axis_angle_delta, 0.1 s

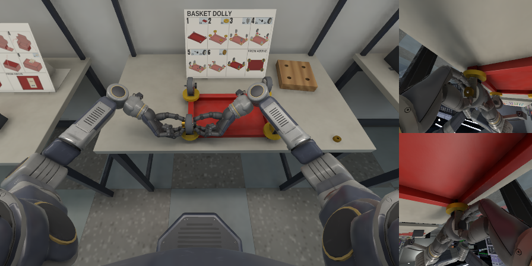R 473 6 84, -3 100 -1, -43 -2 -90, 23, tips 15 26 125, 24 64 127, 6 64 126, -10 40 66, -21 39 59. L 471 70 85, 3 -100 -1, 49 1 87, 24, tips 15 -25 124, 25 -63 126, 6 -66 125, -10 -40 66, -22 -39 59. Base. Head 0 57. Camera 103 0 597, 54 0 -84, 0 -100 0

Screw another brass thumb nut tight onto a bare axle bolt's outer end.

right position: 0.1 0.3 0.2; rotation: 0.92 -0.31 -0.23 0.7; gripper: 0.8; thumb: 0.0 0.1 0.0; index: -0.1 -1.0 -0.1; middle: 0.0 0.0 0.0; ring: 0.0 0.0 0.0; little: 0.0 0.0 0.0
left position: 0.1 -0.2 0.1; rotation: -0.93 -0.30 0.24 0.5; gripper: 0.5; thumb: 0.3 -2.4 -0.8; index: -0.3 1.2 -0.5; middle: 0.0 1.1 -0.4; ring: 0.0 0.0 -0.3; little: 0.1 0.0 -0.2
base: 0.0 0.0 0.0
